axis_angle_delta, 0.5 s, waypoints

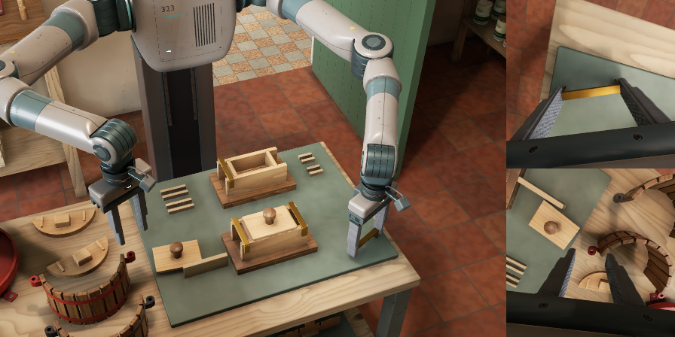R 680 -313 180, 0 0 -100, 39 -92 0, 50. L 786 230 40, 0 0 -100, 41 -91 0, 91. Base. Camera 1673 -407 1247, -69 26 -68, 36 93 0

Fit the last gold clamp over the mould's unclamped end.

right position: 0.0 0.0 0.0
left position: -5.0 -1.7 3.3; rotation: 0.07 0.00 1.00 10.7; gripper: 8.0
base: 0.0 0.0 0.0
